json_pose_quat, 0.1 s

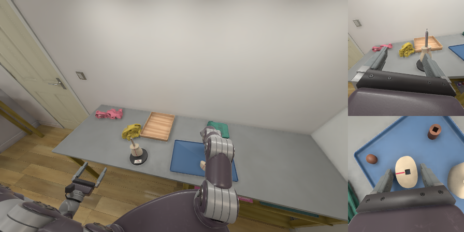R 366 -499 33, -45 -35 -82, -62 79 1, 74. L 412 301 267, 90 -43 -7, -43 -83 -35, 94. Base. Head -18 43. Camera 21 -26 916, 69 -23 -69, -31 -95 0
{"right": {"position": [0.366, -0.499, 0.033], "rotation": [0.285, 0.313, -0.901, 0.096], "gripper": 0.074}, "left": {"position": [0.412, 0.301, 0.267], "rotation": [0.028, 0.673, -0.288, 0.681], "gripper": 0.094}, "base": [0.000, 0.000, 0.000], "head": [-0.318, 0.759]}

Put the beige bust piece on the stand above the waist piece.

{"right": {"rotation": [0.283, 0.312, -0.902, 0.098], "gripper": 0.038}, "left": {"rotation": [0.028, 0.672, -0.288, 0.681]}}
